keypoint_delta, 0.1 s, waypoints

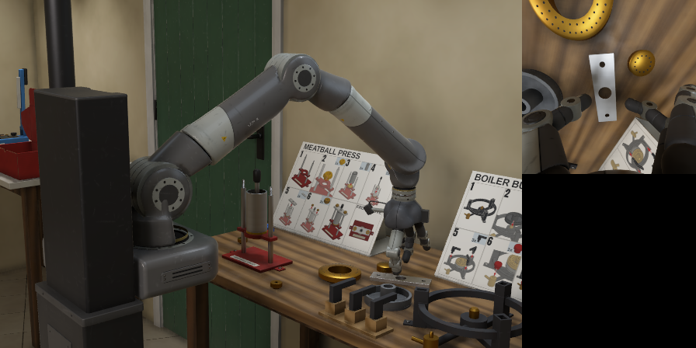R 363 607 1726, 2 100 3, 48 -4 88, 55, tips 0 -41 168, 30 119 162, 0 37 165, -30 125 157. Base. Camera 654, 0 21 98, 100 0 0

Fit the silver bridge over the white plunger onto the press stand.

R501500500500499504496501496t500501498i500504496m500499500r500500499 B500500500
